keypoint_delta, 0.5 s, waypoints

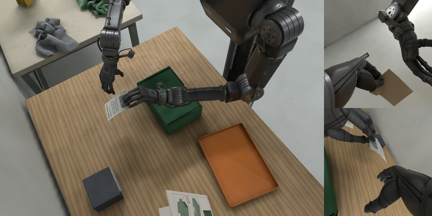R -238 913 638, 13 98 17, -46 21 -86, 70, tips 12 -2 105, 18 80 106, 3 81 105, -10 81 102, -23 81 90. L -185 864 529, -93 22 -28, 21 98 6, 0, tips 13 -36 104, 18 -44 105, 4 -44 105, -10 -40 101, -23 -40 92. Base. Camera 1872, -5 87 49, 100 6 0

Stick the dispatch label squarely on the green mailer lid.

R504497505499502498499501498t500500500i500500500m500500500r500499500l500501500 L504498504499499500500499500t501489496i499507497m500503498r500501500l500499500 B410442566
